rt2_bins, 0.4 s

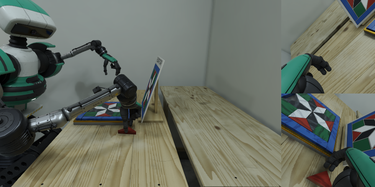R 560 -119 827, 0 0 -100, 11 99 0, 42, tips 15 18 124, 24 75 125, 6 75 125, -10 40 66, -22 39 60. L 410 430 954, 0 0 -100, -98 17 0, 60, tips 15 -9 124, 24 -84 125, 7 -85 126, -10 -40 66, -21 -39 59. Base. Camera 616 -785 1155, -1 96 -27, 100 1 0

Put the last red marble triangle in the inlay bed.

0 128 128 122 128 128 128 143 128 128 128 128 128 128 128 128 128 128 128 128 128 128 128 128 128 128 128 128 128 96 128 128 128 128 128 128 128 128 128 128 128 128 128 128 128 128 128 128
